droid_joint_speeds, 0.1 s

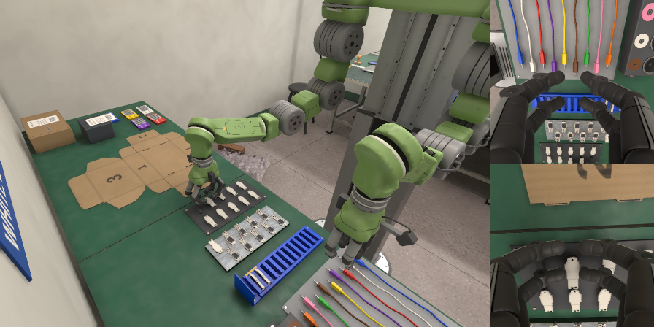R joints 11 4 54 43 136 126 -54, 554 -287 17, 0 0 -100, -100 1 0, 13, tips 18 -14 130, 18 14 130, -18 15 131, -18 -15 131. L joints -3 -12 88 43 105 165 -72, 505 172 163, 0 0 -100, 100 0 0, 18, tips 18 17 147, 18 -17 146, -18 -17 146, -18 17 146. Torso joints 666. Base. Camera 897 277 636, -55 -60 -59, -75 66 2

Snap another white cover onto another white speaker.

[-0.16, 0.08, 0.00, 0.14, -0.26, 0.39, 1.18, 0.90, 0.000, 0.000, 0.000, 0.000, 0.000, 0.000, 0.000, 0.000, 0.000, 0.000, 0.000, 0.000, 0.00, 0.01, 0.00, 0.00, 0.00, 0.00, 0.00, 0.85, 0.000, 0.000, 0.000, 0.000, 0.000, 0.000, 0.000, 0.000, 0.000, 0.000, 0.000, 0.000, 0.000, 0.000, 0.000, 0.00]
